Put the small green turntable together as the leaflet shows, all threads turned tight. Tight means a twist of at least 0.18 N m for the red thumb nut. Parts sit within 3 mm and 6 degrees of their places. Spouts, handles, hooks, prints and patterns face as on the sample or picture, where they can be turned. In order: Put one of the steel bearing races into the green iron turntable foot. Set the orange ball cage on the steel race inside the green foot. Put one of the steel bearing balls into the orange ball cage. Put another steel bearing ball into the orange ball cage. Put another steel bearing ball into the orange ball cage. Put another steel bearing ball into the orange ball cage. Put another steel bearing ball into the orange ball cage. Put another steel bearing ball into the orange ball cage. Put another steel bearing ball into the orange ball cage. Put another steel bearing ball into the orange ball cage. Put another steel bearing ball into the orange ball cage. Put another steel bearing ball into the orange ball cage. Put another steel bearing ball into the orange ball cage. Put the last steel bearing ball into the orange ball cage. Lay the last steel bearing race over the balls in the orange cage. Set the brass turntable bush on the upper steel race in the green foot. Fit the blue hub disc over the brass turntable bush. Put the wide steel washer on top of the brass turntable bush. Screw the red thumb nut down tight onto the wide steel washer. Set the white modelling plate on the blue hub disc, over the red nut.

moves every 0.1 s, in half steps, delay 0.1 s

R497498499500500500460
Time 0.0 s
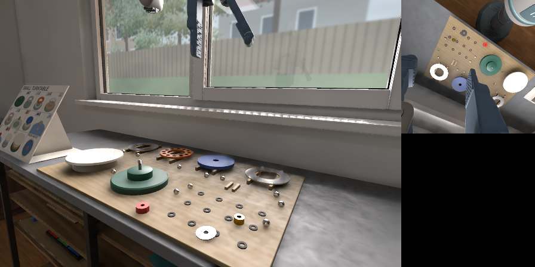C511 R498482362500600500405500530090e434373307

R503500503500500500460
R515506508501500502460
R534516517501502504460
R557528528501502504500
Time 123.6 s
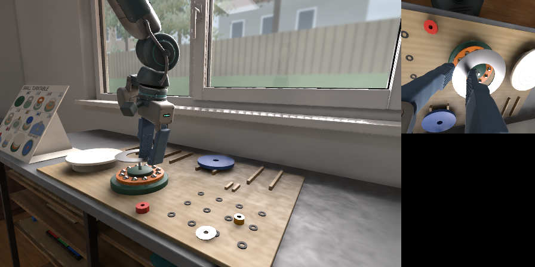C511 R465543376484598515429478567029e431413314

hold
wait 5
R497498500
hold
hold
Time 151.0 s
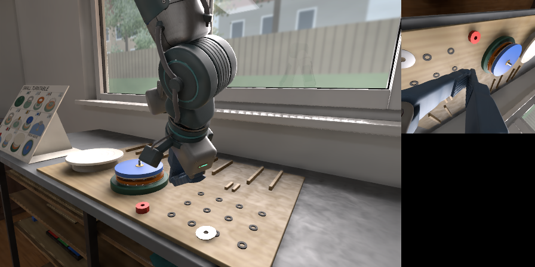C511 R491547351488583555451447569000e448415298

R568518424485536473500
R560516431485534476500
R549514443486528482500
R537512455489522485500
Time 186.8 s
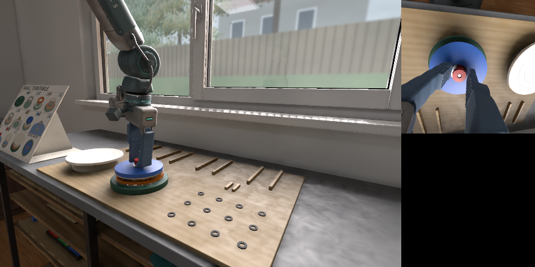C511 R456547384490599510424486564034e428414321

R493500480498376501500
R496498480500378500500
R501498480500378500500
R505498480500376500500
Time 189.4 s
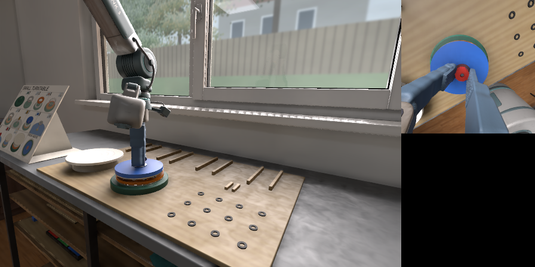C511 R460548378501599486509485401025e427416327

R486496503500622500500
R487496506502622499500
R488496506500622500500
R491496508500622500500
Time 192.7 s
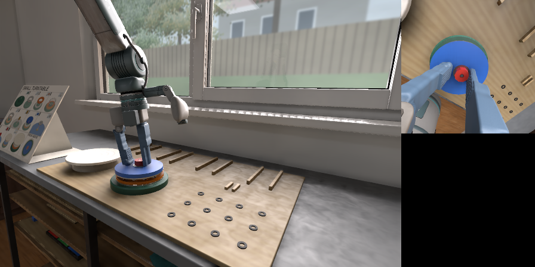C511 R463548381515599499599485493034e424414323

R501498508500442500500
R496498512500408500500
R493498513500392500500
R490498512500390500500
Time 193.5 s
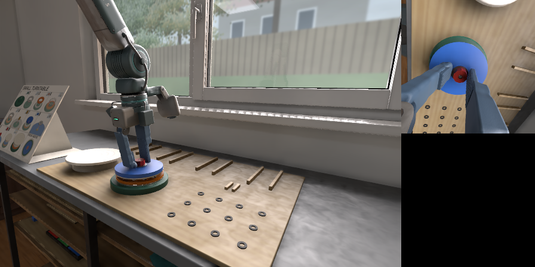C511 R461548385507599513546485588034e425413321

R481498500500388500500
R481498494500382500500
R483498491500378502500
R485498489499376502500
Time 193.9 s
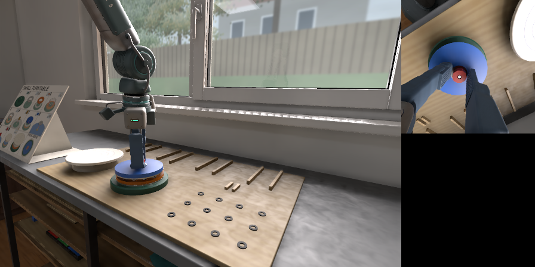C511 R458548385496599514469486594034e427414321

R486498485500376500500
R489498482500376500500
R492498479500376500500
R496498480498378501500
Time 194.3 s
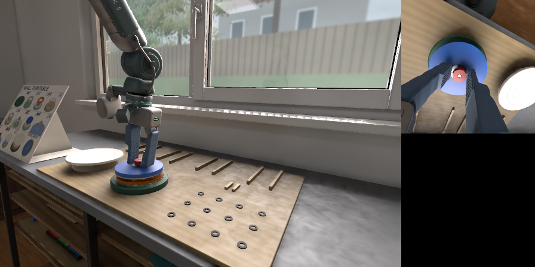C511 R455548383487599506408486535034e429415323

R501498480498378500500
R505498482498376500500
R509498484500376500500
R512498486500378500500
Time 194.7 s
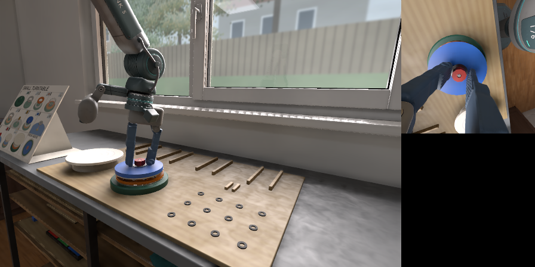C511 R456548379487599493414486451034e430416325

R515498486498378499500
R517496492499378498500
R518496496499378498500
R518498500500378500500
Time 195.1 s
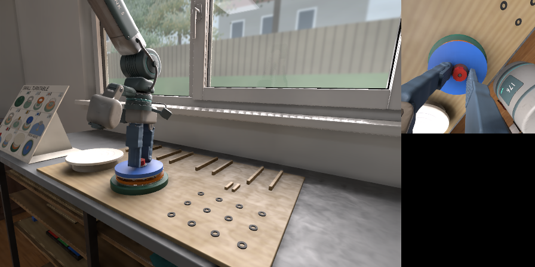C511 R459548377497599486483486403034e428417326

R514498504500382500500
R508498508500414498500
R500496509499450497480
R498498503498480499500
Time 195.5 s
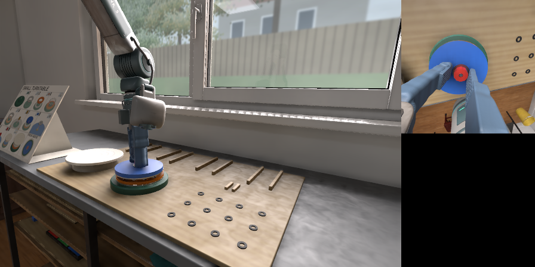C511 R462548378508599488557486419034e426416326

R498498503
hold
R499498502503502500500
hold
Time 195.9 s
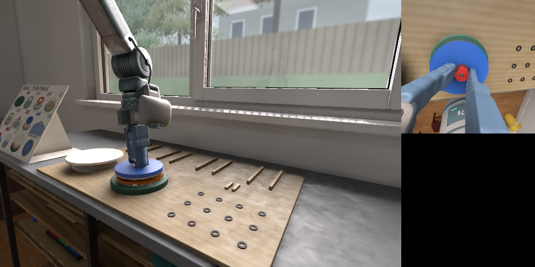C511 R462548378510599488564485425026e426416326

hold
R494498501500526500500
R493496499500552500500
R490496497502584501500
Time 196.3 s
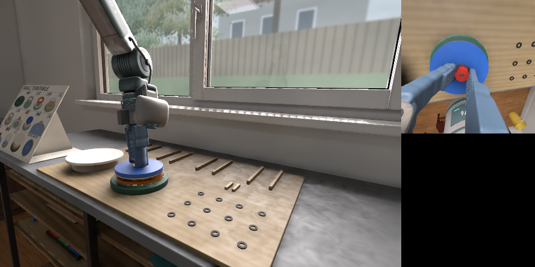C511 R462548378509599488556485419026e426416326

R486496497503606499500
R485496499501618498500
R486496502500622500500
R486496505500622502500
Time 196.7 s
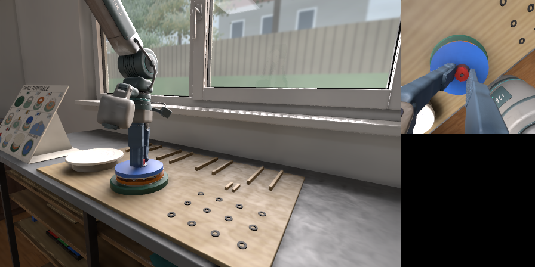C511 R459548378499599485488485402026e428417327

R487496506502622501500
R488496508502622499500
R491496508500620500500
R493496509502620501500
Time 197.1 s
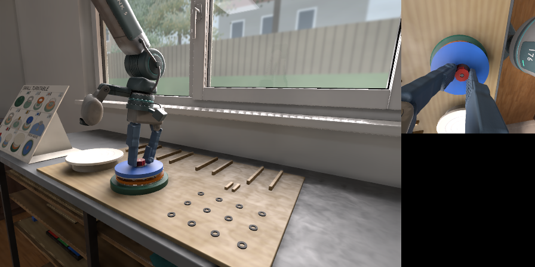C511 R457548380489599492418486445026e430417326

R495496511502622501500
R497496510500622500500
R500496510500622502500
R501496508500622502500
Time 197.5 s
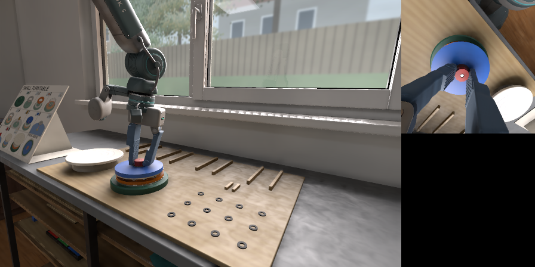C511 R457548382486599504404486524025e430416324

R503496507501622502500
R505496504500622500500
R506496503500620500500
R507496500500618500500
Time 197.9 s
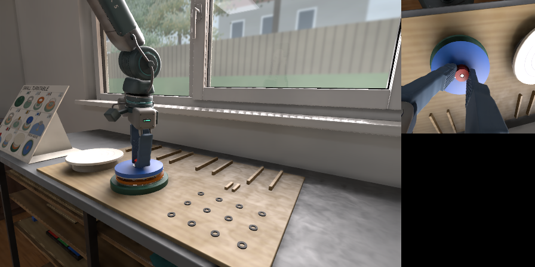C511 R459548384494599513455486588025e428414321

R507496498502618501500
R507496495502616500500
R506496494500612500500
R504496493501610502500
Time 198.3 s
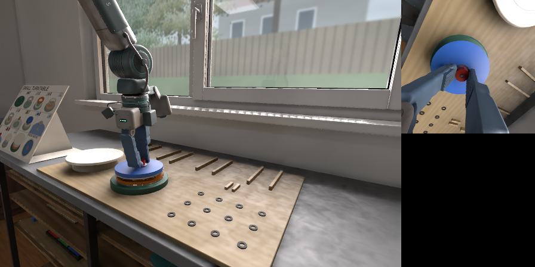C511 R461548384506599514532485593025e426413320

R502496490501610502500
R502496489501612502500
R501496487500614500500
R498496487500606500500
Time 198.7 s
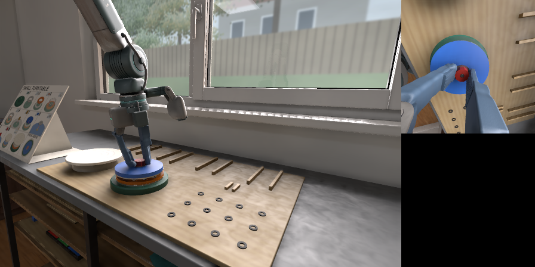C511 R463548383513599507588485544025e425413321

R497496490500586500500
R495496493500560500500
R496496498502530500500
hold
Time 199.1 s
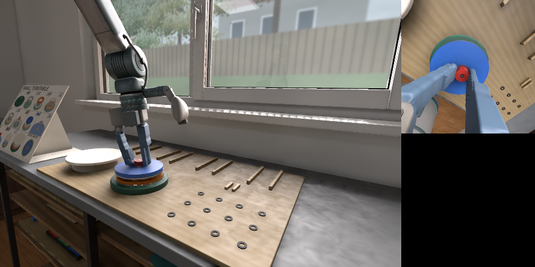C511 R463548381515599499599485494025e424414323

R496496500
R496496500500502500500
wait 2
R496496500500502500510
R496496500500502500509
hold
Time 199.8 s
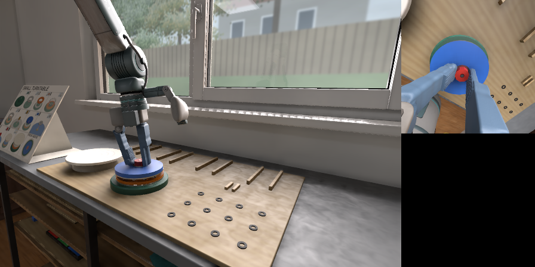C511 R463548381515599499599485493027e425414323

hold
R496496500502496500500
R500496502502486500500
R503496506500462500500
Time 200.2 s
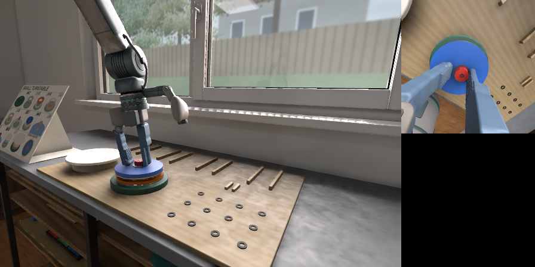C511 R463548381515599500599485495034e424414323

R501498510498424500500
R496498514500396500500
R490498512500390500500
R489498511500392500500
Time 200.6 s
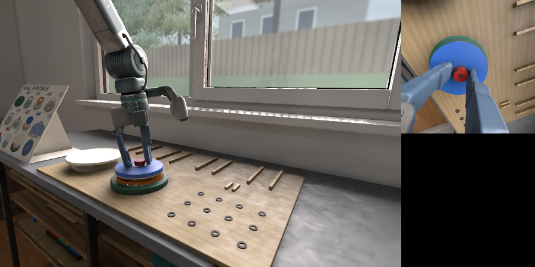C511 R463548383513599507586485549034e425414322

R486498510502392501500
R485498507501392501500
R483496504500390500500
R483498501500388500500
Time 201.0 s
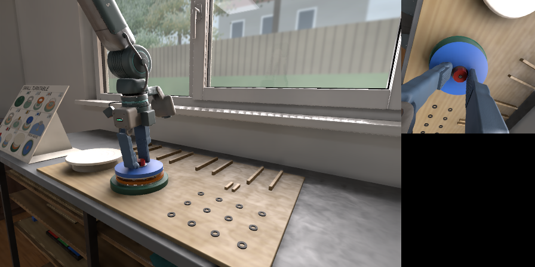C511 R461548385505599514528485595034e426413320

R481498498500386500500
R482498494500382502500
R481496490500378502500
R485498485500376500500
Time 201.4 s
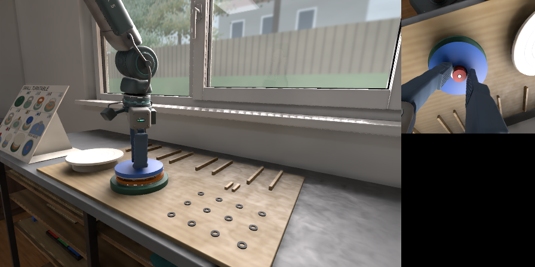C511 R457548385493599513449485585034e427414321

R487498483500376500500
R491498481500376500500
R496498480498376501500
R498498480498376501500
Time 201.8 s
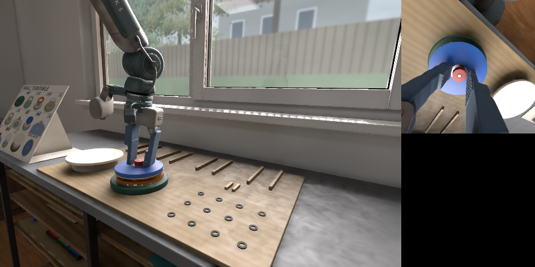C511 R455548382486599503402486514034e429415323

R503498480498376500500
R507498483500378500500
R510498485500378500500
R512498486498378499500
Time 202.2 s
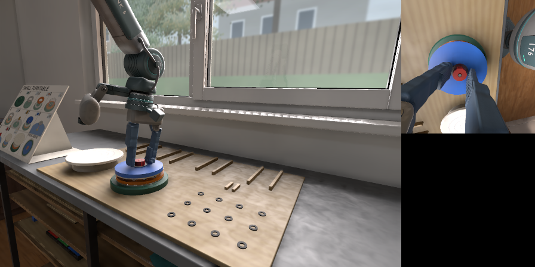C511 R456548378489599491427486434034e429416325

R516498491499378499500
R518498494499378498500
R518498498500376500500
R516496503500376500500
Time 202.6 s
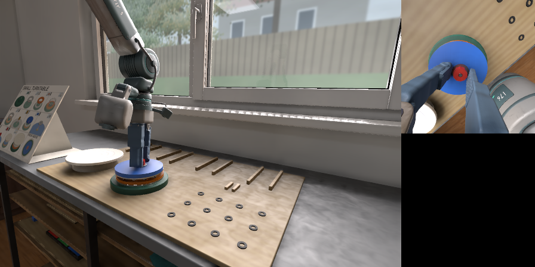C511 R460548377501599485504485401034e428417327

R511496506500398498500
R504498508501434498500
R499498506500466500480
R498498503500488500500
